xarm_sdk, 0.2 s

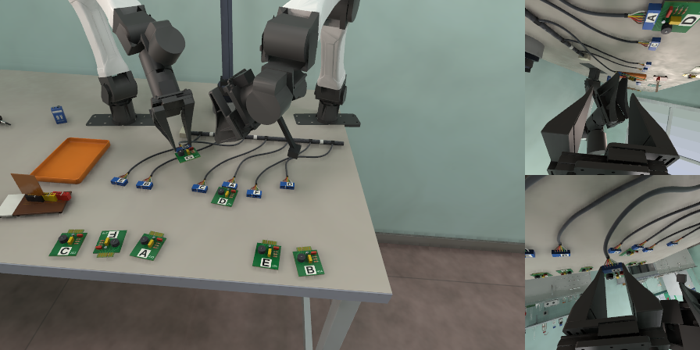R 303 -102 72, 62 31 -72, -37 92 8, 31. L 335 1 122, -43 -72 -54, 86 -51 -1, 62. Camera 901 11 463, -77 9 -63, 8 100 4
right.set_servo_cartesian([302.9, -102.4, 71.7, 173.6, 43.9, -162.5])
right.set_gripper_position(353)
left.set_servo_cartesian([335.3, 1.4, 121.5, -178.8, 57.0, 60.2])
left.set_gripper_position(701)

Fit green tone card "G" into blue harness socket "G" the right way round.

right.set_servo_cartesian([306.3, -105.4, 66.6, 174.5, 41.2, -168.8])
right.set_gripper_position(240)
left.set_servo_cartesian([335.0, 1.7, 121.8, -178.8, 57.0, 60.2])
